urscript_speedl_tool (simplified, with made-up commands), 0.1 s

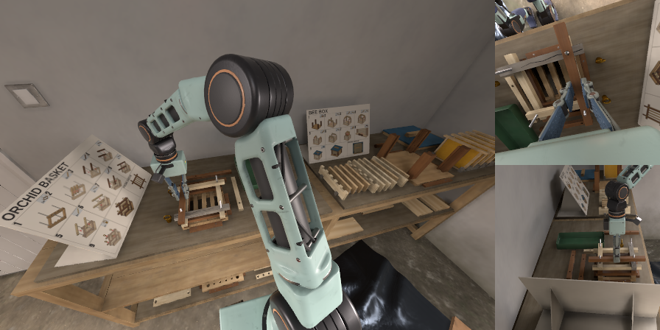R -255 497 419, 0 100 0, -97 0 -25, 19. Base. Camera 630, 0 64 77, 100 0 0

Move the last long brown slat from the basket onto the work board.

speedl(in_tool([-0.002, 0.008, -0.110, 0.00, 0.00, 0.00]), a=5)
rq_move(255)
set_base([0.000, 0.000, 0.00])
